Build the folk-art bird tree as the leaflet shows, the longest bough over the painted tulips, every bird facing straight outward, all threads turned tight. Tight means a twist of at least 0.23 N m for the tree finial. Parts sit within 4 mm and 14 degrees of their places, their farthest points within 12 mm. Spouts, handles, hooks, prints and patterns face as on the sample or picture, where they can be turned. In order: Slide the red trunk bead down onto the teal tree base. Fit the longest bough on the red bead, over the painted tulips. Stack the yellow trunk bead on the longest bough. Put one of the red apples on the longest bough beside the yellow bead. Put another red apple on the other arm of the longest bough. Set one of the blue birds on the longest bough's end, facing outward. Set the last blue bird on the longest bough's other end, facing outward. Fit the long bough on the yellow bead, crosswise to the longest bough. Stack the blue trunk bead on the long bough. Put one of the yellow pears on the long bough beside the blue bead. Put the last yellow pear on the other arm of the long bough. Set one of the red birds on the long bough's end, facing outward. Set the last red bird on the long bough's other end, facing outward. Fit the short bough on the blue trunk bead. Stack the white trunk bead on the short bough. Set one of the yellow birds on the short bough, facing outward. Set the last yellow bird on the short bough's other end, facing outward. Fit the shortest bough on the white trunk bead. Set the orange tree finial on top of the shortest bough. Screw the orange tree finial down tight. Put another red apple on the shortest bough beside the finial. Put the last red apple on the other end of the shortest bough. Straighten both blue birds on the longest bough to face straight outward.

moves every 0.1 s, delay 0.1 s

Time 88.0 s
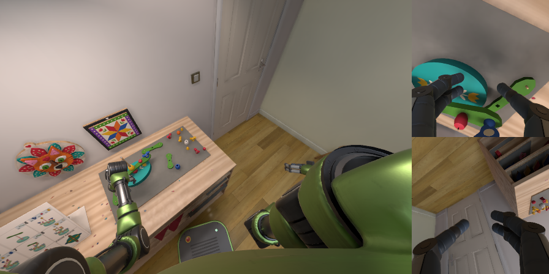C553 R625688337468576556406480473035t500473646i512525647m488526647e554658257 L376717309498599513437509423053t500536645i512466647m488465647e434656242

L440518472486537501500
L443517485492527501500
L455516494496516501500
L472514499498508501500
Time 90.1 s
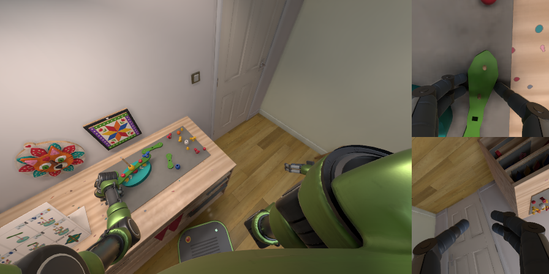C553 R625688337468576556406480473035t500473646i512525647m488526647e554658257 L355734302500600501413501451042t500530645i512471647m488471647e424653248

Lt500495500i500506500m500506500
Lt500501500i500501500m500505500
Lt500499499i500502499m500501499
Lt500489497i500508498m500507498
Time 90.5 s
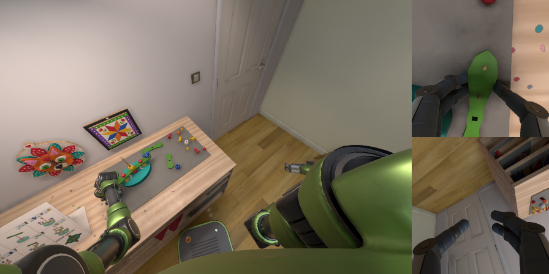C553 R625688337468576556406480473035t500473646i512525647m488526647e554658257 L355734302500600501413501451037t500529645i512474647m488476647e424653248

Lt500479494i500514496m500513496
Lt500475491i500519494m500518494
Li500520494
Lm500519494
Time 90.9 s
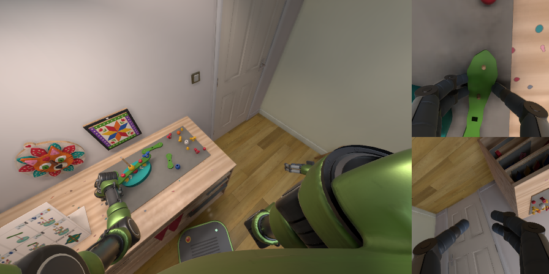C553 R625688337468576556406480473035t500473646i512525647m488526647e554658257 L355734302500600501413501451033t500525645i512474647m488476646e424653248

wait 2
L498498498
L496495496
L491490492
L489481488500499501500
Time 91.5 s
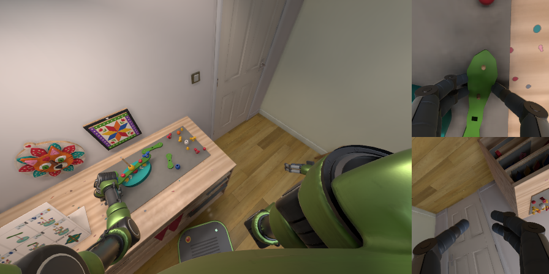C553 R625688337468576556406480473035t500473646i512525647m488526647e554658257 L354733301500600501413501451033t500525645i512474647m488476647e424653248

L491462488501493501500
L498444490503485503500
L507433495510474506500
L514434498516465509500
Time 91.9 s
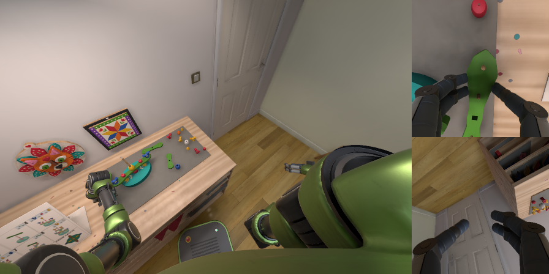C553 R625688337468576556406480473035t500473646i512525647m488526647e555658257 L353715298495600506423500436033t500525645i512474647m488476647e427654244

L517442500523461511500
L516450500528460512500
L514458499532461511500
L512462499535462509500
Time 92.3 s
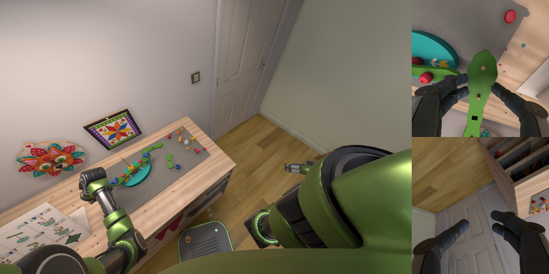C553 R625688337468576556406480473035t500473646i512525647m488526647e554658257 L357700299477594527453513413033t500525645i512474647m488476647e435657236

L511464499536463506500
L511465499537463503500
L511465500538464499500
L511465500538464495500
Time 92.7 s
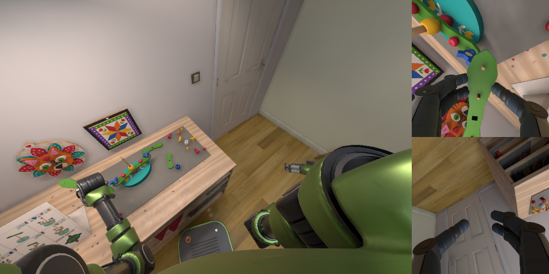C553 R625688337468576556406480473035t500473646i512525647m488526647e554658257 L360687300454574550493553416033t500525645i512474647m488476647e443658227

L511464501537465490500
L511464503536465486500
L511464507535466481500
L512465512533467477500
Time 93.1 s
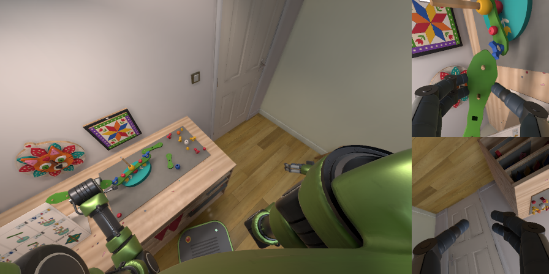C553 R625688337468576556406480473035t500473646i512525647m488526647e554658257 L364675302443560556532579449033t500525645i512474647m488476647e447658223

L512468518531468473500
L513472523528469470500
L512478529525469467500
L512484532522469464500
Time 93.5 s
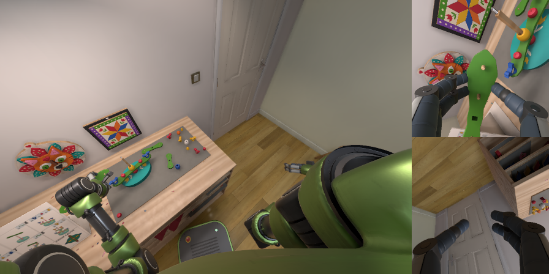C553 R625688337468576556406480473035t500473646i512525647m488526647e554658257 L367667309442560555565575487033t500525645i512474647m488476647e444658226

L510489535517469462500
L510493537513469461500
L509495538507468460500
L508497539502467460500t500478492i500521493
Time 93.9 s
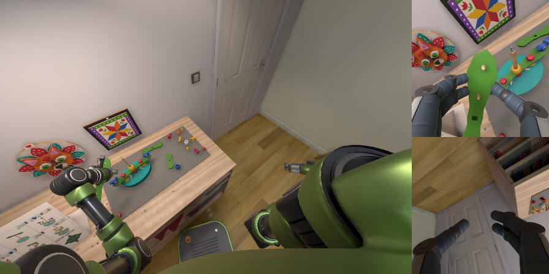C553 R625688337468576556406480473035t500473646i512525647m488526647e554658257 L371664323454576546589535530033t500525645i512474647m488476647e435657235

L506497540496466460500
L505498542491466461500
L500497546486466464500
L494498549482466467500
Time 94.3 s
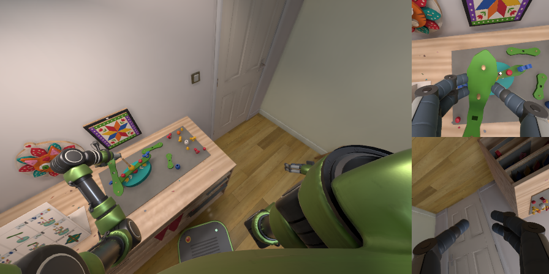C553 R625688337468576556406480473035t500473646i512525647m488526647e554658257 L372665337478595523579503561033t500525645i512474647m488476647e422651251

L483498549481469473500
L474500546482474479500
L474503535487483486500
L479507523493490493500
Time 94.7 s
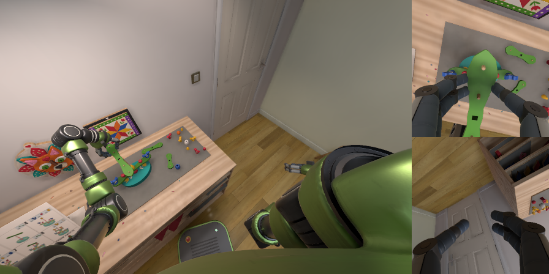C553 R625688337468576556406480473035t500473646i512525647m488526647e555658256 L366665350499600501560500580033t500525645i512474647m488476647e408638270

L488508510
L494507503
hold
hold
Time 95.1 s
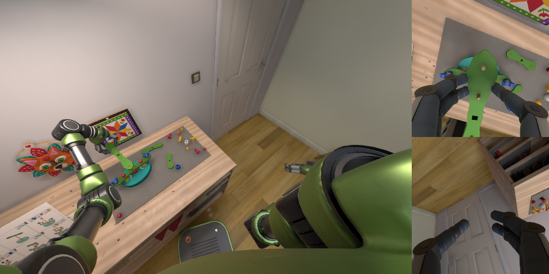C553 R626688337468576556406480473035t500473646i512525647m488526647e554658257 L363668353499600500557500582033t500525645i512474647m488476647e406635273

hold
hold
L500503500498501498500
L500507500497501497500
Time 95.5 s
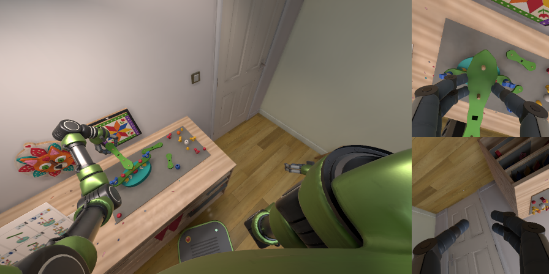C553 R625688337468576556406480473035t500473646i512525647m488526647e554658257 L363668353500600499558501582033t500525645i512474647m488476647e406635273

L500509500
L500510499498500498500
L500511499
L500512499
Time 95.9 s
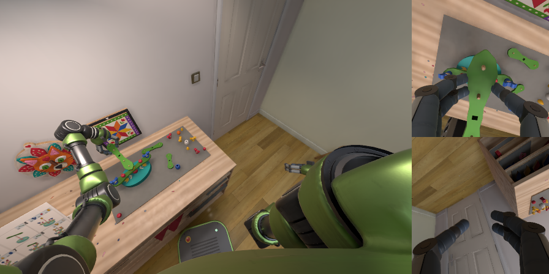C553 R625688337468576556406480473035t500473646i512525647m488526647e554658257 L363672353502600497558501581033t500525645i512474647m488476647e405633274

L500513499
L501514499
L501514499
L501516499
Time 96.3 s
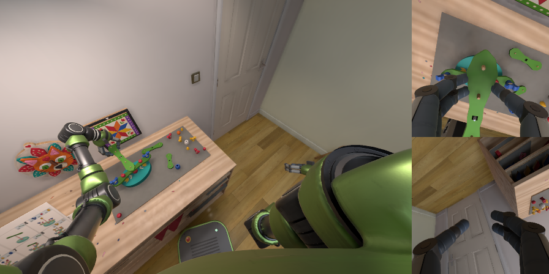C553 R625688337468576556406480473035t500473646i512525647m488526647e554658257 L363676353502600497558501581033t500525645i512474647m488476647e405634274

L500522498
L500530499
L500539499
L500546499
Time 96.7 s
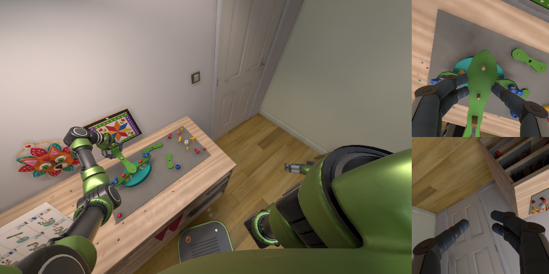C553 R625688337468576556406480473035t500473646i512525647m488526647e554658257 L363685353503600496558501581033t500525645i512474647m488476647e406635273

L500546499
L500542499
L500532499
L500523499
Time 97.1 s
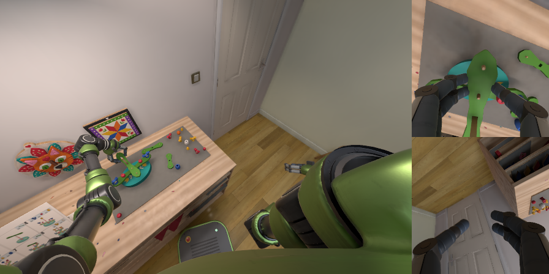C553 R625688337468576556406480473035t500473646i512525647m488526647e554658257 L363700353503600496558501581033t500525645i512474647m488476647e405634273

L500513499
hold
hold
hold
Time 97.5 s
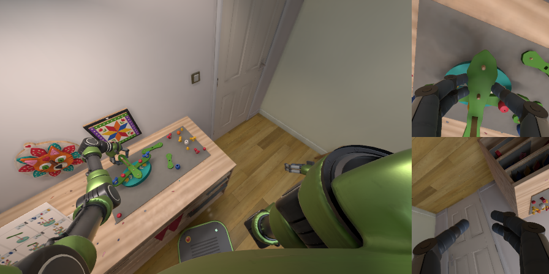C553 R625688337468576556406480473035t500473646i512525647m488526647e554658257 L363703353502600497558501581033t500525645i512474647m488476647e405634274

Lt500484495i500516495m500515495
L500498499t500494499i500506499m500505499
Lt500501500i500499500m500499500
L500497499t500502500i500498500m500498500
Lt500503500i500497500m500497500
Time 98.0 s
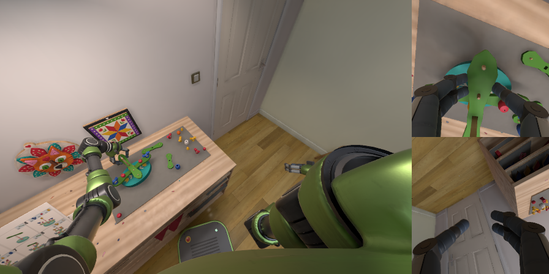C553 R625688337468576556406480473035t500473646i512525647m488526647e554658257 L363703353502600497558501581038t500528645i512472647m488474647e405634274

L500497499t500503500i500496500m500496500
L499498500t500508500i500493500m500491500
L497497501t500506500
L495491506t500505500i500496500
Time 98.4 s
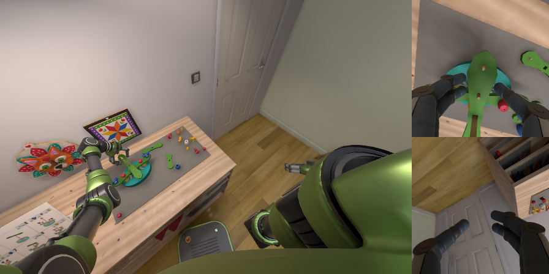C553 R625688337468576556406480473035t500473646i512525647m488526647e554658257 L363702353502600497558501581050t500534645i512467647m488467647e405634274

L496484510m500498500
L516478518500498499500
L540477523500497497500
L564480525499494494500
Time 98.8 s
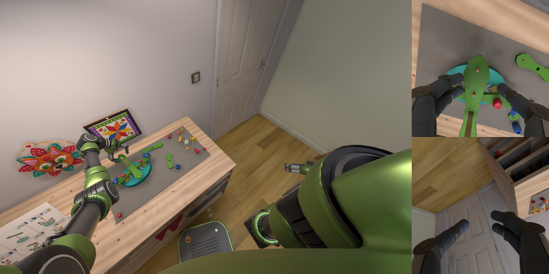C553 R626688337468576556406480473035t500473646i512525647m488526647e555658257 L366697358504600497557501582053t500536645i512465647m488466647e406632277

L577483524498491490500t500496501i500504500m500504500
L583487521496488487500t500495499i500505499m500505499
L584493517495486484500t500497500i500503500m500503500
L584504508494485482500t500493499i500506499m500506499
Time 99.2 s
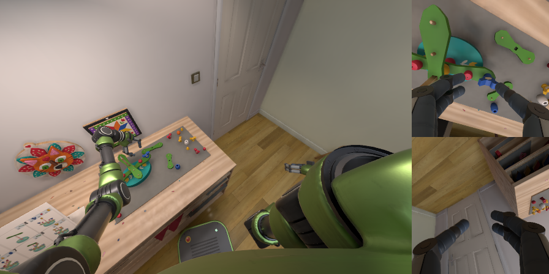C553 R625688337468576556406480473035t500473646i512525647m488526647e554658257 L395692367519598494545497589046t500532645i512469647m488469646e415636278

L582516499493484481500t500500501i500501500m500500501
L579528488492484481500m500499500
L574536480491484482500i500498500
L572542474491486484500
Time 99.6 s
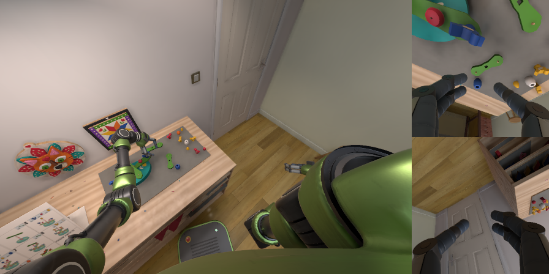C553 R625688337468576556406480473035t500473646i512525647m488526647e554658257 L418699365538592491529497596044t500531646i512470646m488470647e425642273

L569544473492488486500
L564543474494491489500
L555540477495494492500
L540533483
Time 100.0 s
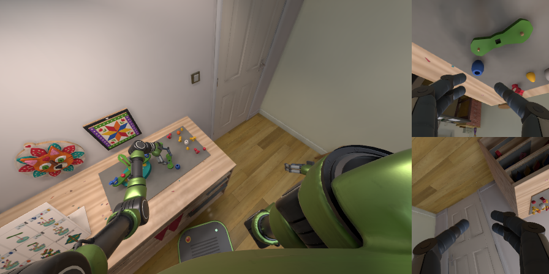C553 R625688337468576556406480473035t500473646i512525647m488526647e554658257 L440713357551585489518502598045t500531646i512469646m488469647e432648265

L526525489499498498500
L514517493500499499500
L506510496
hold
